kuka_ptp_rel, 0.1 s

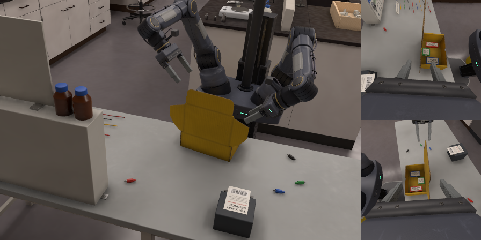R joints -8 31 -12 62 31 89 -93, 546 -130 328, 0 71 -71, 100 0 0, 100. L joints -10 41 -30 61 43 90 -109, 578 166 242, 0 -71 -71, -100 0 0, 50. Torso joints 470. Base. Camera 1692 367 893, -78 -34 -53, -43 90 5

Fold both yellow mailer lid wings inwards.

R: PTP_REL {A1 -1.06, A2 0.11, A3 0.39, A4 2.44, A5 -0.03, A6 -2.82, A7 -0.05}
L: PTP_REL {A1 -0.81, A2 0.46, A3 0.45, A4 1.89, A5 0.19, A6 -2.33, A7 -0.49}
L: GRIP(30.3)
